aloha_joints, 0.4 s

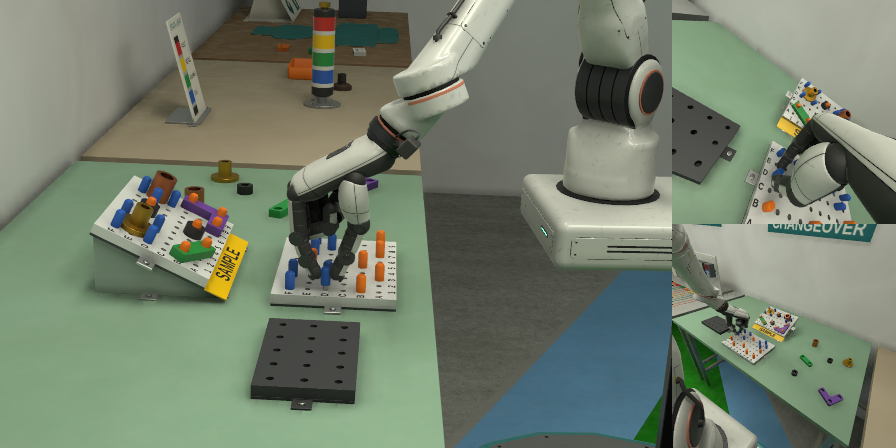R joints -44 21 113 -67 43 88, 544 328 53, -1 -1 -100, 98 -20 -1, 1, tips 21 51 176, 23 81 178, 9 64 89, -14 61 80, -31 60 72. Torso joints 470. Camera 595 1799 591, -4 -95 -31, -100 3 3
[-0.761, 0.371, 1.978, -1.164, 0.743, 1.528, 0.01, 0.021, 0.051, 0.176, 0.023, 0.081, 0.178, 0.009, 0.064, 0.089, -0.014, 0.061, 0.080, -0.031, 0.060, 0.072, 0.470]

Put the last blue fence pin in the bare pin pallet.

[-0.761, 0.377, 1.981, -1.174, 0.736, 1.545, 0.00, 0.022, 0.058, 0.174, 0.023, 0.074, 0.176, 0.009, 0.064, 0.089, -0.014, 0.060, 0.080, -0.031, 0.060, 0.072, 0.470]
